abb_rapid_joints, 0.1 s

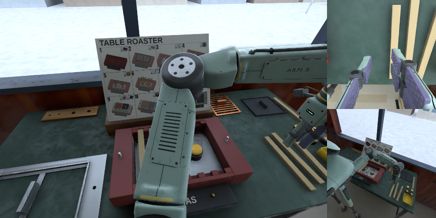R joints 14 113 80 94 -114 -98 69, 437 -455 120, 0 1 -100, 0 -100 -1, 32. Torso joints 540. Base. Camera 239 -14 478, 75 -13 -65, -17 -99 0
MoveAbsJ [14.0,113.1,80.3,93.5,-114.3,-97.7,68.8], vmax, fine, tool0;
g_MoveTo 32.4;
Set_torso [539.9];
Set_base [0.0,0.0,0.0];

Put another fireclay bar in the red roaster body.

MoveAbsJ [18.3,110.6,84.3,91.0,-110.7,-94.7,68.6], vmax, fine, tool0;
